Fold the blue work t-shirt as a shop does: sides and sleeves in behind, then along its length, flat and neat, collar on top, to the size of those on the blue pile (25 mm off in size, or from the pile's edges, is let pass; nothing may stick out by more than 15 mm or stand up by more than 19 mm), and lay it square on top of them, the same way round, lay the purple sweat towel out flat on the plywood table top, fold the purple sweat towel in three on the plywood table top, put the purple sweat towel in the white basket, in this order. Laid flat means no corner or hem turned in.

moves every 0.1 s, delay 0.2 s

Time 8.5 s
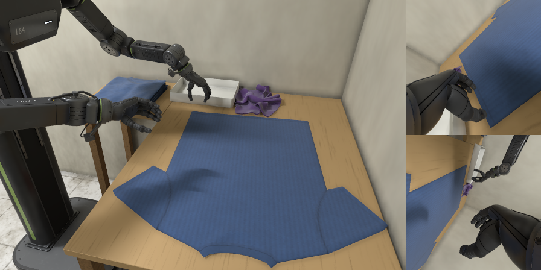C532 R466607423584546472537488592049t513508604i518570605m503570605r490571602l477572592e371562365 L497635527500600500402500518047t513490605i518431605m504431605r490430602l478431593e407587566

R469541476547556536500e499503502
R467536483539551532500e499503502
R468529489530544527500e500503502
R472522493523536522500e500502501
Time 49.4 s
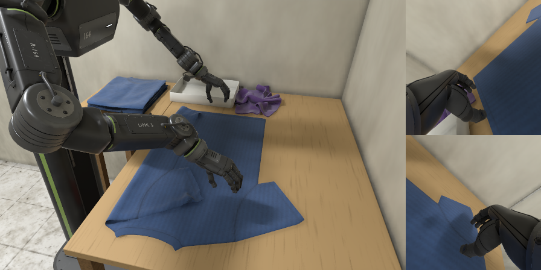C532 R517634396520598495595480476047t513509605i518569605m503569606r489570603l477571592e434564359 L518634525519598495405520524048t512491605i518430605m503430605r490431602l477429592e441565584

R528477494501500505500t500504500i500497500m500498500 L527477492501501504500t500495500i500503500m500502500l500501500
R530477494501500505500t500510499i500494499m500495499r500497500l500498500 L529477492501501504500t501490498i500506499m500504499r500502500l500502500
R532478494501500504500t500502500i500499500m500499500 L531478492501500505500t500498500i500501500m500501500
R534479494501500504500l500499500 L533479491501500505500t500501500i501500500r500502500
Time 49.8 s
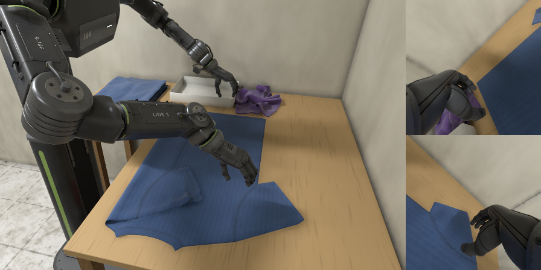C532 R526627395514599496596486476041t513513605i518566605m503567606r490568603l477569592e440559359 L527627523514599497404514524041t513486605i517434605m503433605r490433602l477430592e449562583

R535480493501500504500m500500501e525484513 L534481491501500505500t499505500i500499500m500501500l500501500
R535481493501500504500i500500501m500498500r500498500l500498500 L534483490501500504500t500502500r500502500l500502500
R535484493501500504500i500499500 L534484490501500504500t500501500r500501500
R534486493501500504500t500501500i500498500 L534486490501500503500t500499500i500501500m500502500r500501500
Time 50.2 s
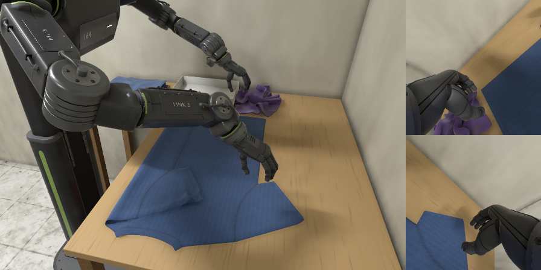C532 R537620393509600498597491476038t513515605i518565605m503566606r490566603l477568592e447555362 L538620520508600498403508524038t513485604i518435605m503434605r490434602l477432592e457563579

R533488493501500503500 L533488491501500503500t500495500i500502500m500501500r500501500l500501500
R531489493501500503500r500499500l500499500 L532490491501500503500t500499500i500501500m500501500l500501500
R529490494m500499500 L529491492500500503500t500495500i500502500m500501500r500501500
R527492495500500502500i500499500l500499500 L526492492500500502500t500501500i500499500m500499500r500501500l500501500
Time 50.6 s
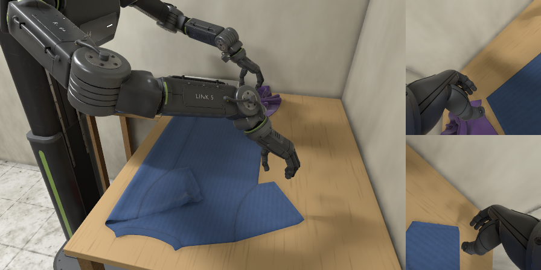C532 R549616390504600499597496476036t513515605i518564605m503564605r490564603l477566592e456551368 L549616517503600499403503524034t513483604i518437605m503436605r490436602l477434592e466565572

R523494495500500502500t500501500m500499500 L523494493500500502500i500501500m500501500e521499481
R519495496 L519495494501500501500
R512497498 L512497496
R505498499 L506497498
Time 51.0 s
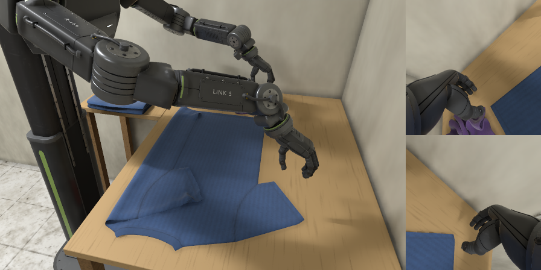C532 R558614388500600500597500476035t513516605i518563605m503563605r490564603l477565592e463549376 L558614514500600500403500524034t513483604i518437605m503437605r490437602l477435592e473565565

L501498499
hold
R498499499500500500500
hold
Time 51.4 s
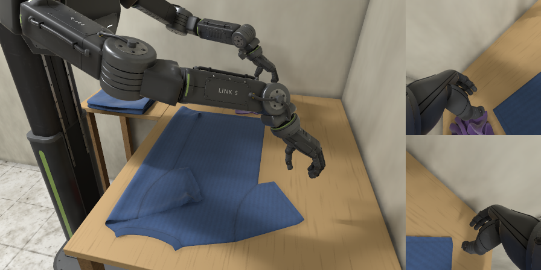C532 R560614388500600500597500476034t513516605i518563605m503563605r490564603l477565592e465549380 L561614513500600500403500524034t512484604i518438605m503438605r490437602l477435592e476565562

hold
hold
R498501500 L498501500
R498506500e502505503 L498506500e502507498
R498514500e502513503 L498514500e502515498
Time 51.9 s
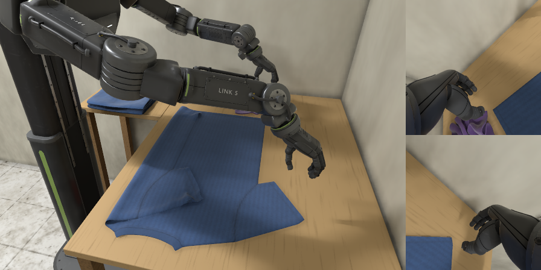C532 R560614388500600500597500476034t513516605i518563605m503563605r490564603l477565592e466549381 L561614513500600500403500524034t512484604i518438605m503438605r490437602l477435592e476565562

R498522500e502522503 L499523500e502523497
R499529500e502528505 L499530499e501528496
R498531500e502530506 L499531499e501529496
R498528500e502528504 L499528499e501527497
